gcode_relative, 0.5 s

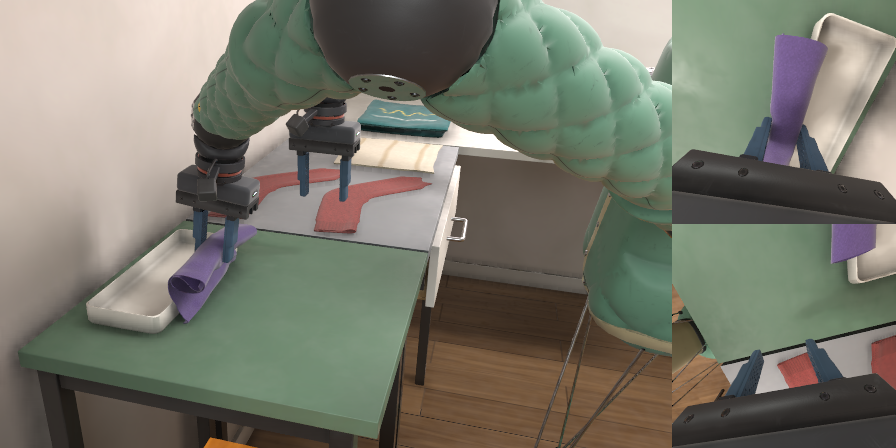R 618 106 913, 0 0 -100, 100 3 0, 60. L 725 301 869, 12 1 -99, 99 7 12, 35. Base. Camera 288 1052 1283, 28 -87 -40, -95 -32 2

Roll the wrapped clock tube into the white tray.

T2 G91 G1 X61.9 Y4.1 Z-18.0 A0.2 B-5.9 C0.0 S28.2
